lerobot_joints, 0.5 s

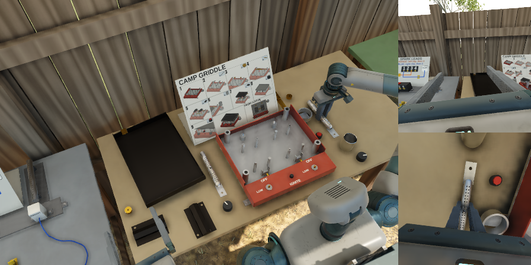R joints 129 54 -115 108 -67 91 -132, 540 -333 13, 0 0 -100, -3 100 0, 21. L joints 112 122 -34 130 105 -71 -152, 254 554 323, 99 8 -7, 9 -99 11, 128. Torso joints 439. Base. Camera -149 462 1239, 55 -18 -82, -37 -93 -5
{"right_j1.pos": 128.5, "right_j2.pos": 53.9, "right_j3.pos": -114.7, "right_j4.pos": 107.6, "right_j5.pos": -67.0, "right_j6.pos": 90.6, "right_j7.pos": -132.5, "right_grip.pos": 17, "left_j1.pos": 112.0, "left_j2.pos": 121.6, "left_j3.pos": -34.0, "left_j4.pos": 130.0, "left_j5.pos": 105.2, "left_j6.pos": -71.1, "left_j7.pos": -151.6, "left_grip.pos": 100, "t1.pos": 439.0, "forward.pos": 0.0, "left.pos": 0.0, "turn_left.pos": 0.0}

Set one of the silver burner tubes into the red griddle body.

{"right_j1.pos": 136.2, "right_j2.pos": 50.2, "right_j3.pos": -116.9, "right_j4.pos": 102.7, "right_j5.pos": -60.4, "right_j6.pos": 94.2, "right_j7.pos": -107.6, "right_grip.pos": 13, "left_j1.pos": 112.1, "left_j2.pos": 121.6, "left_j3.pos": -34.1, "left_j4.pos": 130.1, "left_j5.pos": 105.3, "left_j6.pos": -71.1, "left_j7.pos": -151.7, "left_grip.pos": 100, "t1.pos": 439.5, "forward.pos": 0.0, "left.pos": 0.0, "turn_left.pos": 0.0}
